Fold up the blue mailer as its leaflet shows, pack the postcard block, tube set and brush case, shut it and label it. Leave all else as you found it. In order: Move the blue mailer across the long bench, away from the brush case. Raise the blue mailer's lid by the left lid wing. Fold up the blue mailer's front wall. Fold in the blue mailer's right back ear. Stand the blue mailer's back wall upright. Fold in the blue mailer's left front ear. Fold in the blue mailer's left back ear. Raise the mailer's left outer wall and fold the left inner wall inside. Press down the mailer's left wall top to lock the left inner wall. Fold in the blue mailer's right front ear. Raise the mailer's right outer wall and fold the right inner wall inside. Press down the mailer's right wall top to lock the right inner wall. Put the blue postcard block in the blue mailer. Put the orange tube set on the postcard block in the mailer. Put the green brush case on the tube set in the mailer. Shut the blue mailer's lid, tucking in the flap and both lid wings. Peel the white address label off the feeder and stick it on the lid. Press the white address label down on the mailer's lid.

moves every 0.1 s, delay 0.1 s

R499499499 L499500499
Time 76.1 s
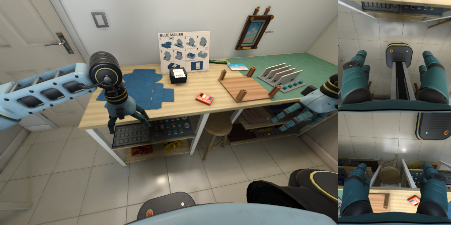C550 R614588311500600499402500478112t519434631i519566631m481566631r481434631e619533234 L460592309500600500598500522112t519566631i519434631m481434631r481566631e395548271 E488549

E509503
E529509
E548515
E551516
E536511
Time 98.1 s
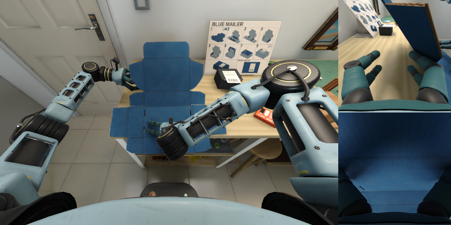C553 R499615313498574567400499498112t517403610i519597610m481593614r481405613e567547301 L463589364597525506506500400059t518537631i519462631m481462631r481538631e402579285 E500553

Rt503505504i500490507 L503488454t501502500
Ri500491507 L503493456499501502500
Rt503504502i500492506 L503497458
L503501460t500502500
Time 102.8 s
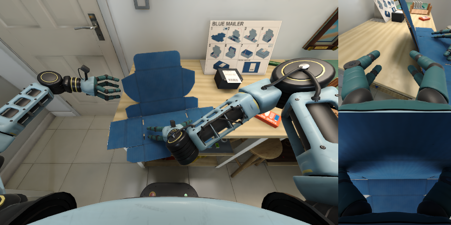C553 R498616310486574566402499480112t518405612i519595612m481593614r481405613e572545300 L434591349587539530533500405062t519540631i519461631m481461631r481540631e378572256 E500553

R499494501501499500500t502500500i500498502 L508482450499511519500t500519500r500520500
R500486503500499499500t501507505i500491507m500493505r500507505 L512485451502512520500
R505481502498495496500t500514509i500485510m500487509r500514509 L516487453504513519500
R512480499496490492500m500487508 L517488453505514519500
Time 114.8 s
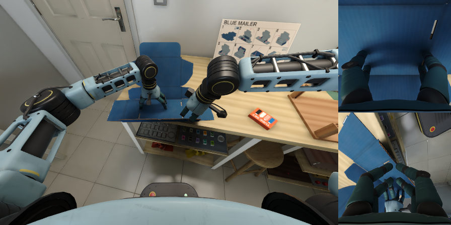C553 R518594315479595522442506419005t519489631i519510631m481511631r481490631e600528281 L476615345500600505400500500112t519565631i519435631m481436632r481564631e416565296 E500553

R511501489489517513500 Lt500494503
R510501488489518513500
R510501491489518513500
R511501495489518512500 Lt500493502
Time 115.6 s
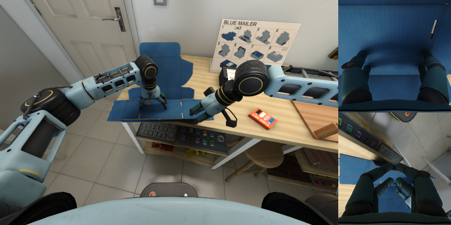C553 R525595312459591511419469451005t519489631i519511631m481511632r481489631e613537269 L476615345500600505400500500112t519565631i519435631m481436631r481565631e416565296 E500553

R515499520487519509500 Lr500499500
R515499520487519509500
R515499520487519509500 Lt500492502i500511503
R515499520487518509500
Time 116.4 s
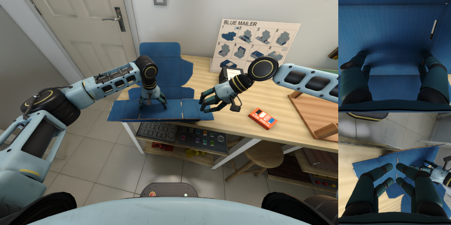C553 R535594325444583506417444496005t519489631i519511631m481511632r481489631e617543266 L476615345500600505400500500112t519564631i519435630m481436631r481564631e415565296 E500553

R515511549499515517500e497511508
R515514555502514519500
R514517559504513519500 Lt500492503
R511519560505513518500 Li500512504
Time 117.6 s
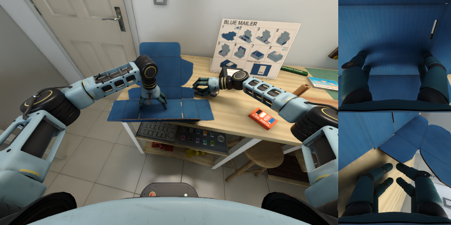C553 R534612373417547531456412517005t519489631i519511631m481511632r481489631e600569284 L476615345500600505400500500112t519564631i519436631m481436631r481564631e415565296 E500553

R495489469499491495500
R494488468499490495500
R490490471499491495500
R487490474499492496500 Lt499491503
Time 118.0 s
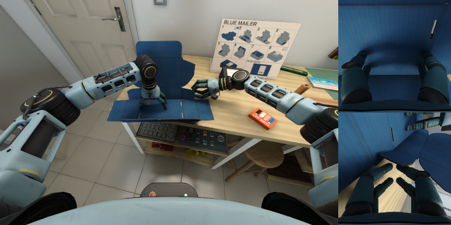C553 R531609364417551523451414513005t519489631i519511631m481511632r481489631e604567281 L476615345500600505400500500112t519564631i519436631m481436631r481564631e415565296 E500553

R484491477499493496500
R482493479499495496500
R480494481499497496500
R478496482499499496500i500501500
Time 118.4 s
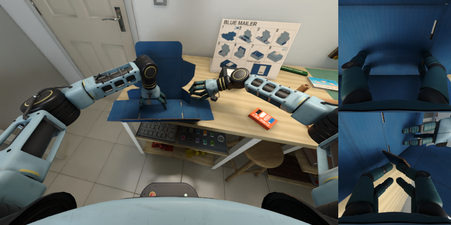C553 R526606356418555517446417511005t519489631i519510631m481511632r481489631e606564280 L476615345500600505400500500112t518564631i519436631m481436631r481564631e415565296 E500553

R474496485499499496500
R468497489
R465498494i500502501e488495513 Lt500491502
R466500499e486496514
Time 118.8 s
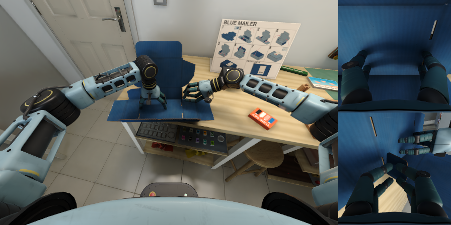C553 R519605352420558516443419511005t519489631i519510630m481511632r481489631e606562281 L476615345500600505400500500112t518564631i519436631m481436631r481564631e415565296 E500553

R470503503m500502500
R474504507
R481504507m500503501 Lt500492503
R488503504i500499500 Li500513503
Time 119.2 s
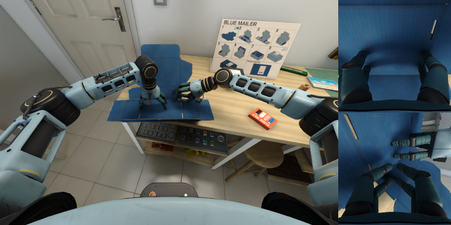C553 R509606353420559515442419511006t519489631i519511631m481510631r481489631e601562285 L476615345500600505400500500112t518564631i519435631m481436631r481564631e415565296 E500553

hold
Rm500499500
Rm500499500 Li500513504
Rr500499500
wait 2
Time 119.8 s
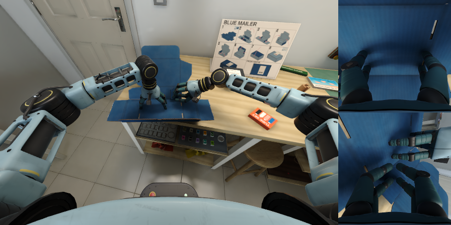C553 R507606353420559515442419511005t519489631i519511631m481511631r481489631e599562287 L476615345500600505400500500112t518564631i519436631m481436631r481564631e415565296 E500553

Lt501491503
hold
R498500501
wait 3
Lt500492503
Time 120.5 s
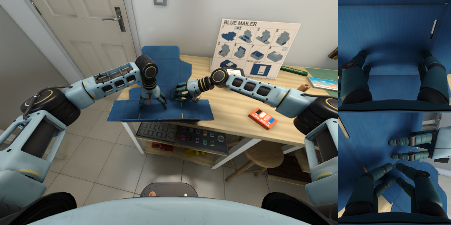C553 R506606354420559515442419511005t519489631i519511631m481511631r481489631e598562287 L476615345500600505400500500112t519564631i519436631m481436631r481564631e415565296 E500553

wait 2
R517497502
R535494505500500501500
R551494509500501502500
R555496512500501503500t500494500i500506500m500506500r500494501e516503485 Lt500492502
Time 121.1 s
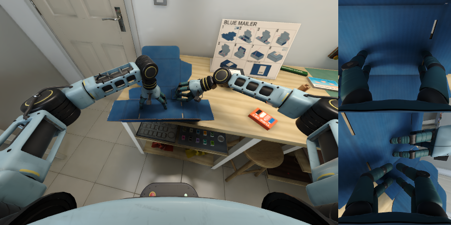C553 R511605354420559516442419511005t519489631i519511631m481511631r481489631e601562285 L477615345500600505400500500112t519564632i519436631m481436631r481564631e416565296 E500553

R556495511500501504500t500482500i500518500m500518500r500483500e515502485
R554493509500502504500t500472500i500529500m500529500r500472500e514500486
R546490505497503504500t500465500i500536500m500536500r500464500
R536489502493504503500t500471499i500531499m500531499r500469499
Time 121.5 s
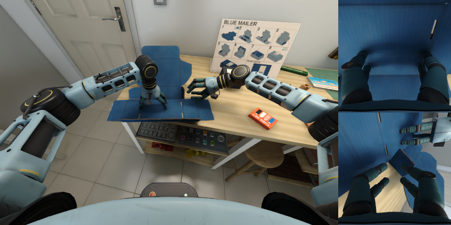C553 R527604358419556517445417511026t519478631i519520632m481521632r481479632e606563280 L476615345500600505400500500112t519564631i519436631m481436631r481564631e415565296 E500553

R522492501487506503500t500483499r500480499
R510495501482507504500
R502498501479508504500
R498499501477508505500
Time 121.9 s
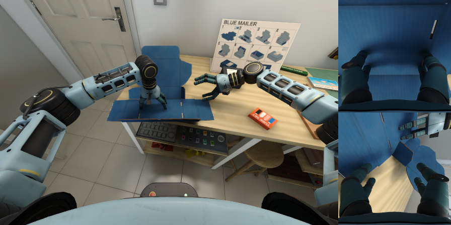C553 R539601359417554515451417524093t519445631i519555631m481555631r481445631e608562278 L476615345500600505400500500112t519564631i519436631m481436631r481564631e415565296 E500553

R496499501477508504500
R496499501477508504500
R496499500477508504500
R497499501477508505500
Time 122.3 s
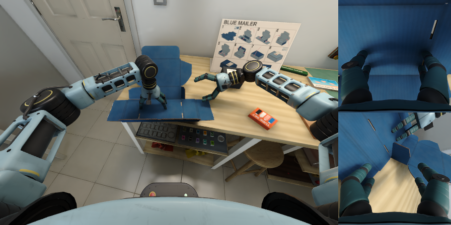C553 R538600359415553509458424550095t519444631i519556631m481556631r481444631e605562281 L476615345500600505400500500112t519564631i519436631m481436631r481564631e415565296 E500553

R497499501477508505500
R497499501476507505500e488507509
R497500500476508504500
R496500500477508504500e490510507
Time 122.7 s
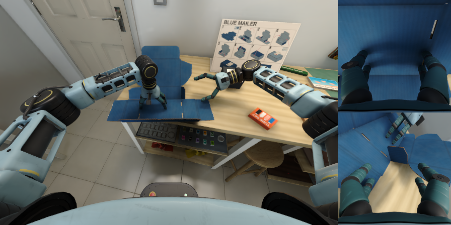C553 R538600359413549503468438572095t519444631i519556631m481556631r481444631e602563283 L476615345500600505400500500112t519564631i519436631m481436631r481564631e415565296 E500553

R496500500477508504500e490512505
R496499500477508505500
R497499500477508505500
R497499500477508505500e490511506
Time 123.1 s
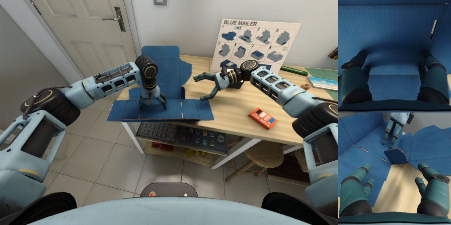C553 R537600359411545498477459588095t519444631i519556631m481556631r481444631e599566285 L476615345500600505400500500112t519564631i519436631m481436631r481564631e415565296 E500553

R497499501477508504500 Lt499492502
R497500501477508504500
R497500500477508504500e491510505
R497500500477508505500
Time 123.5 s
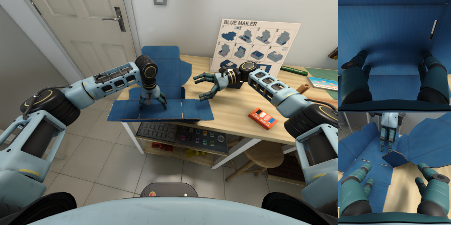C553 R536600359408539495487483598095t519444631i519556631m481556631r481444631e597569287 L476615345500600505400500500112t518564631i519436631m481436631r481564631e415565296 E500553

R496500500477508505500
R497500500477508505500
R497500500477508505500e493512501 Lt500492503
R497499500477508505500
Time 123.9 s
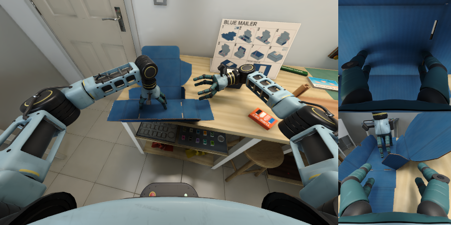C553 R535599359406533494497509600095t519444631i519556631m481556631r481444631e595572287 L476615345500600505400500500112t518564631i519436631m481436631r481564631e415565296 E500553

R496499500477508505500
R497500500477508504500e495512499
R497500500477508504500
R497500500476508504500
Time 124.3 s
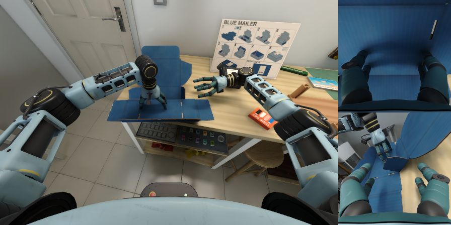C553 R534599359404527495503531595095t519444631i519556631m481556631r481444631e593575287 L476615345500600505400500500112t518564631i519436631m481436631r481564631e415565296 E500553

R496500500477508505500e498510497
R493502500478507505500e497510497
R486508501482506504500e493511499
R480512502486504503500
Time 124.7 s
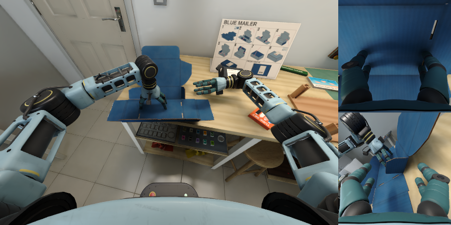C553 R533599360402520497510558581095t519444631i519556631m481556631r481444631e593579286 L476615345500600505400500500112t518564631i519436631m481436631r481564631e415565296 E500553

R483511502492503501500
R489507501 Lt501492502
R496503500499501500500
hold
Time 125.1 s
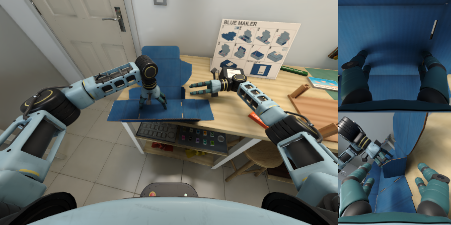C553 R528603360402517499511568572095t519444631i519556631m481556631r481444631e590581286 L477615345500600505400500500112t518564631i519436631m481436631r481564631e416565296 E500553

Lt500492503
hold
R493500500
R481500500
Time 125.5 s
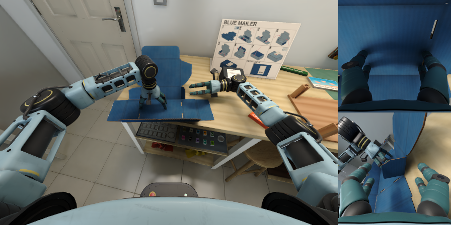C553 R528603360401517499511568572095t519444631i519556631m481556631r481444631e590582286 L476615345500600505400500500112t519564631i519436631m481436631r481564631e415565296 E500553

R469500500
R463500499
R461500499
R461500499
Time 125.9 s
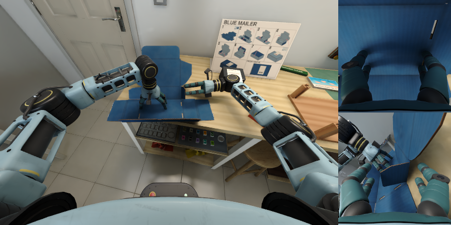C553 R519603360401517499511568572095t519444631i519556631m481556631r481444631e588583287 L477615345500600505400500500112t519564631i519436631m481436631r481564631e415565296 E500553

R467500498503500499500
R478500494508501497500
R488501491512501495500
R494501489515501493500e517499491
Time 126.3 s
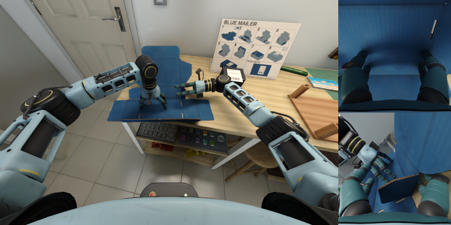C553 R509603359402519500512565575095t519444631i519556631m481556631r481444631e585584287 L477615345500600505400500500112t519564631i519436631m481436631r481564631e416565296 E500553

R496502488516501493500e518498491
R496503489516501493500
R496504489516501493500 Lt500492502
R496504489516502493500
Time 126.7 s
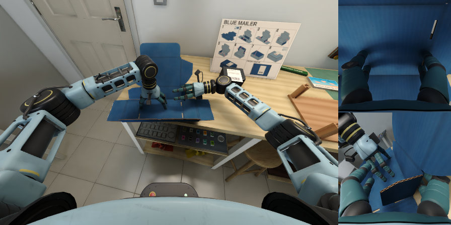C553 R508604356404526505518549585096t519444631i519557631m481556631r481444631e591584284 L476615345500600505400500500112t519564631i519436631m481436631r481564631e415565296 E500553

R496505489516502493500
R496505489516502494500
R497506490516503494500i500499501
R496507491516503494500
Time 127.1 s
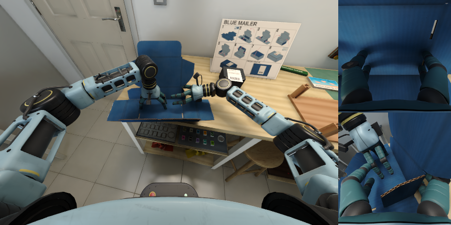C553 R507606353406532513523531592096t519444631i519557631m481556631r481444631e596584280 L476615345500600505400500500112t519564631i519436631m481436631r481564631e415565296 E500553

R496507492515503494500i500498501
R496507492516503494500
R496508492516504494500 Li500512503
R496509493516505494500i500497501
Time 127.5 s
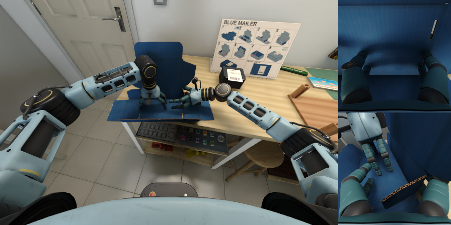C553 R506608351409535523529512595097t519444631i519557631m481556631r481444631e600584276 L476615345500600505400500500112t519564631i519436631m481436631r481564631e415565296 E500553

R496507494513504496500
R497505496508502497500 Lt500492503
R498502498i500497500
Rm500499500
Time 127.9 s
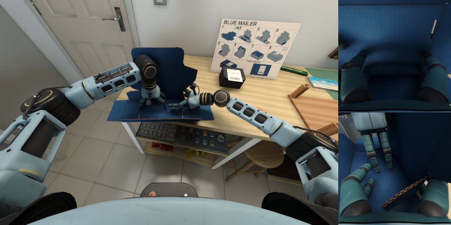C553 R505610349412536531533498594096t519444631i519556631m481557631r481444631e602585274 L476615345500600505400500500112t519564631i519436631m481436631r481564631e415565296 E500553

Li500512504
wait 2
R499500502
R499501503
R499506503i500499501m500499501
R499511502
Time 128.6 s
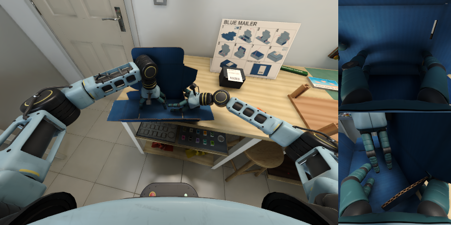C553 R505610350412536531533497595094t519444631i519555631m481556631r481444631e602585274 L476615345500600505400500500112t519564631i519436631m481436631r481564631e415565296 E500553

R499510501
R499509500i500499500
Ri500500499
Ri500500499m500501499
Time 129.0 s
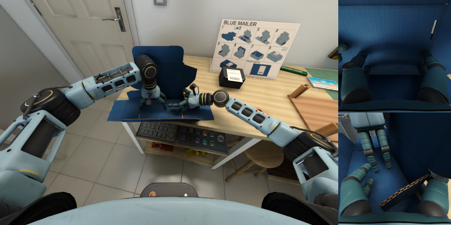C553 R505612351412535531533499595094t519444631i519555632m481556632r481444631e601586274 L476615345500600505400500500112t518564631i519436631m481436631r481564631e415565297 E500553

Ri500501500 Lt500493502i500512503
hold
hold
hold
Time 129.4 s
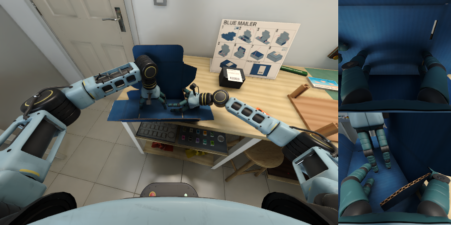C553 R505612351411535531533500595096t519444631i519556631m481556631r481444631e601586274 L476615345500600505400500500112t518564631i519436631m481436631r481564631e416565297 E500553

L500501499
L500493498501500500500
L500486498501499500500
Ri500498500r500501501 L499479498500499499500t500493500i500509500m500507500r500494500
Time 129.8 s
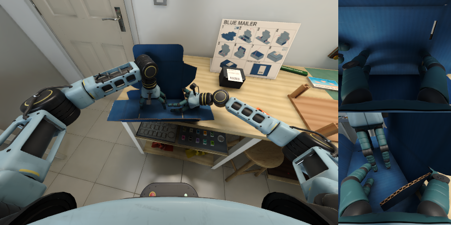C553 R505612351411535530533500595096t519444631i519557631m481556631r481443631e601586274 L477614345500600505400500500101t518560632i519442633m481436631r481564631e416565296 E500553

Rr500502501 L495470496499499495500t500492498i500507498m500513500r500487500
L489464492498500491500t500493498m500513500r500488500
Rr500502501 L484460490497500487500t500491499i500507498m500512500r500488500
Ri500499501 L481459488497500486500t500489500i500509499m500513500r500488500
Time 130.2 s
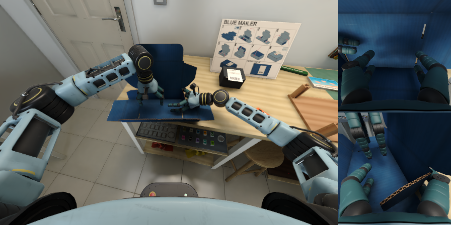C553 R505612350411535530533500595095t519444631i519556631m481556631r481443631e601586274 L475604343506600504400506499083t518550631i519451632m481448631r481552631e413562295 E500553

L479462486497500485500t500488500i500510499m500513500r500488500
Rr500502501 L476468482497500485500t500488500i500512500m500512500r500488500
Rr500503501 L472476477498501484500t500488500i500512500m500512500r500488500e459500472
L469483472498501483500t500488500i500512500m500512500r500488500
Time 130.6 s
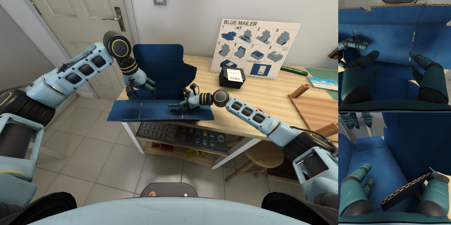C553 R505612350411535530533500595096t519444631i519557631m481556631r481443631e601586274 L469592338523597502403523498057t518536631i519463631m481462631r481539631e402561290 E500553

L467488469499500483500t500488500i500512500m500512500r500488500
L467491467499500483500t500487500i500512500m500512500r500488500
Ri500498500 L468494465499500485500t500488500i500512500m500512500r500487500
L470497463499501486500t500494500i500511500m500512500r500487500
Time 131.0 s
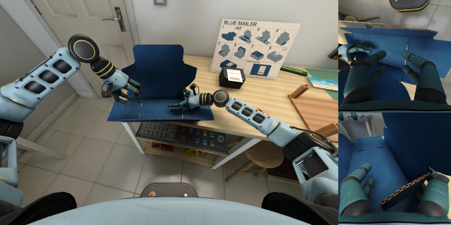C553 R506612350411535530533500595096t519444631i519557631m481556631r481443631e601586274 L459588328541591501409541499027t518520631i519477631m481476631r481525631e388562278 E500553

L473501461499500489500t500496500i500505500m500505500r500494500
Ri500498500r500503501 L476504459499500490500i500504500m500505500r500495500
L478508459499500491500t500489496i500514495m500514495r500486494
Rr500504501 L480512461499501492500t500498499i500502499m500501499r500498499
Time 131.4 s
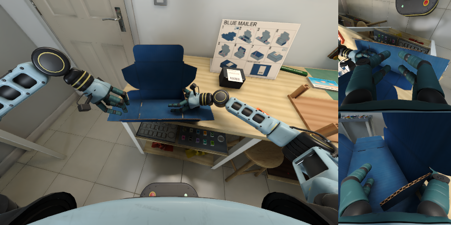C553 R506612351411535530532500595095t519444631i519556631m481556631r481443631e601586274 L451588315552585502415552499013t518514631i519485631m481485631r481515631e376561260 E500553

L483521466499501493500t500502501i500499501m500499501r500501501
Ri500499501 L488529472500500493500t500505502i500495502r500505502
Rr500503502 L493537481500500494500
L498542488499500495500
